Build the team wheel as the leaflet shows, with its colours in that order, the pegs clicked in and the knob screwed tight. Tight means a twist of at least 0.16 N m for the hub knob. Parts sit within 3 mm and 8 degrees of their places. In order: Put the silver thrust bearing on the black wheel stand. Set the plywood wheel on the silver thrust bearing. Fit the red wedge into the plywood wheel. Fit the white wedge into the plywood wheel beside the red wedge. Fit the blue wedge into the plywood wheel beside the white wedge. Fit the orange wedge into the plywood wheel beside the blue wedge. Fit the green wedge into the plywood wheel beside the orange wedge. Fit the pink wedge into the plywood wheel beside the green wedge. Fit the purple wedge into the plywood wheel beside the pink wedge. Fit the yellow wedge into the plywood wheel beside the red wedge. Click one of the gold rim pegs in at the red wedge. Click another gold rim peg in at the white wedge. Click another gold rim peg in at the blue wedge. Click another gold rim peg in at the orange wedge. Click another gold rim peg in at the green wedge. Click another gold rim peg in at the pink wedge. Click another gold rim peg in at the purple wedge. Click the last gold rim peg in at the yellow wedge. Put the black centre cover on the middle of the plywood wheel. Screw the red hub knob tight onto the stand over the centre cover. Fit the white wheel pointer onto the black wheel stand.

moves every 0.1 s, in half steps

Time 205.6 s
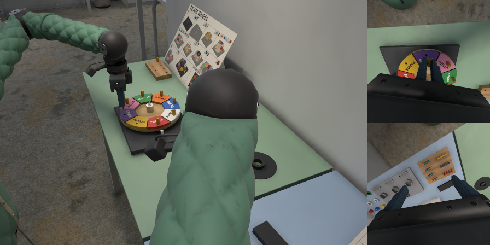C537 R511607330500600500485500599110e478583213 L446653481500600500488500599011e342606553

L504510485
hold
L498500499
hold
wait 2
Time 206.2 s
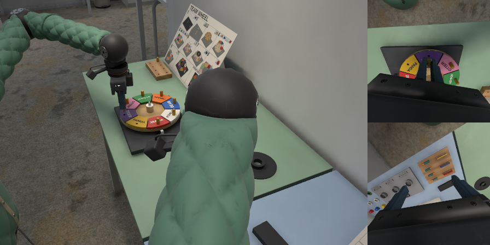C537 R511607330500600500485500599110e478583213 L446654480500600500488500599011e343606553

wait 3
L498504499
L498510499
L497512498
L498508499
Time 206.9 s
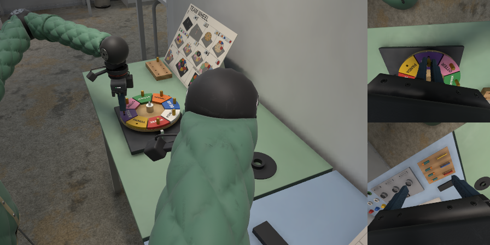C537 R511607330500600500485500599110e478583213 L446656481500600500488500599011e343606553

L498506499
L498506499
L497506498
L498506499
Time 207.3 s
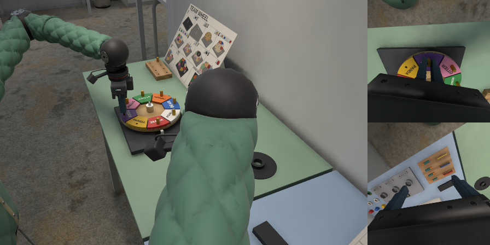C537 R511607330500600500485500599110e478583213 L446658481500600500488500599011e343607553

hold
hold
hold
L500506497
L500514497
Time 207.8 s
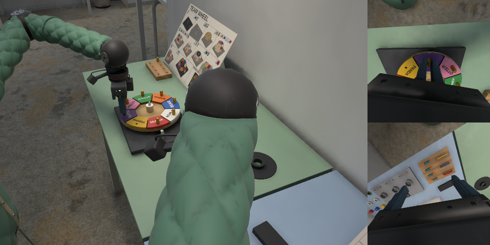C537 R511607330500600500485500599110e478583213 L446659481500600500488500599011e343607553

L498516499
L498514499
L498512499
L498512499
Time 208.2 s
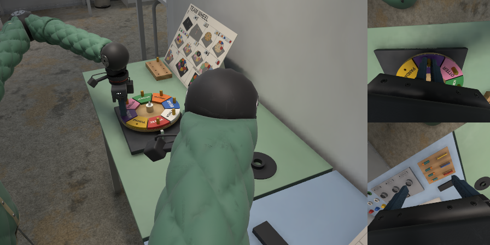C537 R511607330500600500485500599110e478583213 L446661480500600500488500599011e343608553

hold
hold
L497500500
L497496500
L497494500
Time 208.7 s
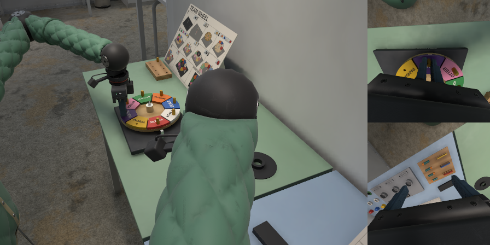C537 R512607330500600500485500599110e478583213 L446662481500600500488500599011e343608553

L497494500
hold
hold
hold
L498498499500500500517
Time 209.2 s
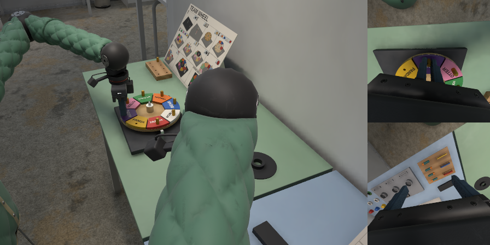C537 R511607330500600500485500599110e478583213 L446661481500600500488500599011e342608553

hold
hold
hold
L500490497
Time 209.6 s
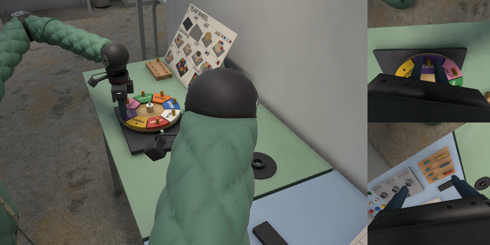C537 R511607331500600500485500599110e478583213 L446661481500600500488500599028e342608553

L500480497
L500460510
L505438534
L510436566
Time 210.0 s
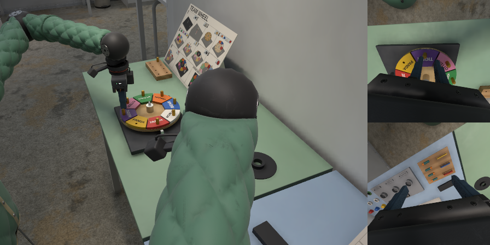C537 R511607330500600500485500599110e478583213 L447652486501600500488500599028e341608553

L518458602e477506497
L523482628
L523494635500498500500
L523500638
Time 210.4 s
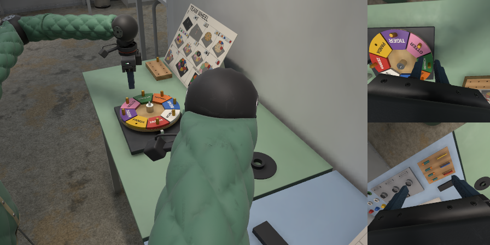C537 R511607331500600500485500599110e478583213 L452649512500600499487501599028e334612553

L523502635
L524504634
L524506634
L524506634503498500500e517488501
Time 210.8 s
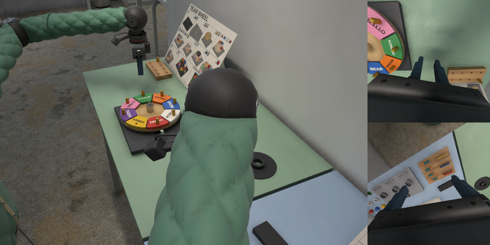C537 R511607331500600500485500599110e478583213 L457651540500600498487502599028e332614552

L524504634
L524502634
L525506635
L527506636
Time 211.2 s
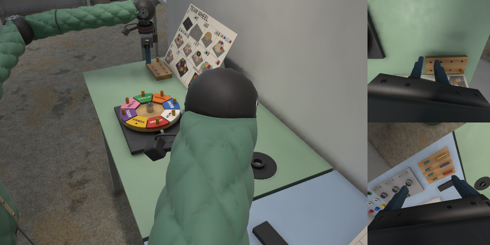C537 R511607331500600500485500599110e478583213 L462652568500600498486502599028e336612553

L524508634e552470502
L523510625503498500500
L521510614
L517516596
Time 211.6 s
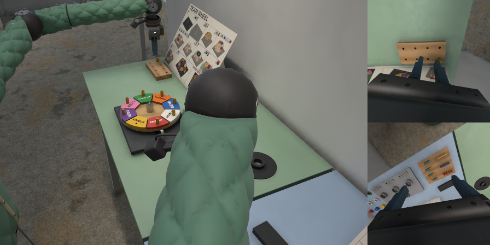C537 R511607331500600500485500599110e477583213 L466655594500600498485502599028e345607553

L514518568
L509516542
L504510518
L500504503
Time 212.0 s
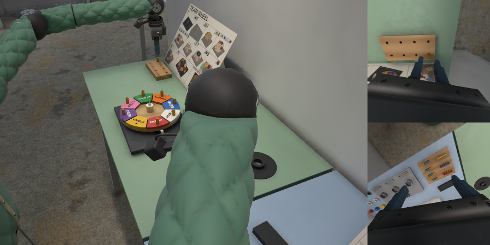C537 R511607331500600500485500599110e477583213 L468659602500600499485501599028e350606553

L500498497503500500500
hold
L500496497
hold
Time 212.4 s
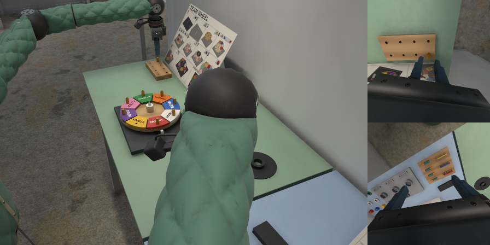C537 R511607331500600500485500599110e477583213 L468659602500600500485500599028e350607553

L500500497
L500506497
L497516498
L497528498
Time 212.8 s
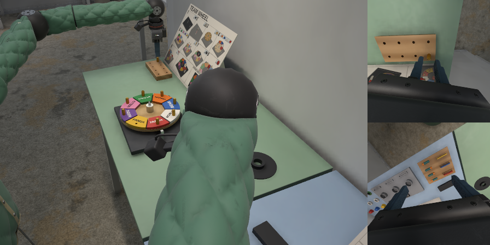C537 R511607331500600500485500599110e477583213 L468662602500600500485500599028e350607553

L500534497
L500532497e516496499
L500522497e516496499
L500508497
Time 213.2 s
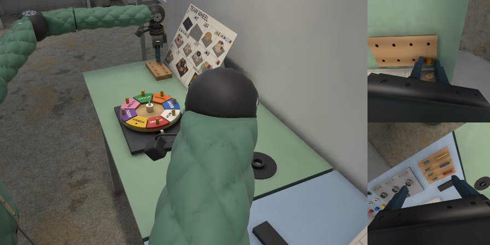C537 R511607331500600500485500599110e477583213 L468668602500600500485500599028e351608553

L497504498
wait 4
L500494497
hold
hold
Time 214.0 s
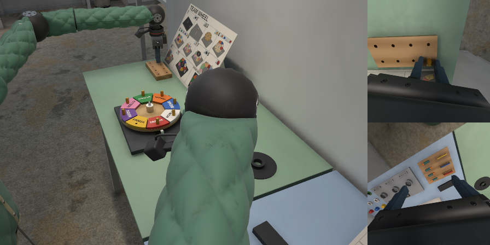C537 R511607331500600500485500599110e477583213 L468669602500600500485500599028e351608553

L497494498
hold
hold
L500496497500500500472
hold
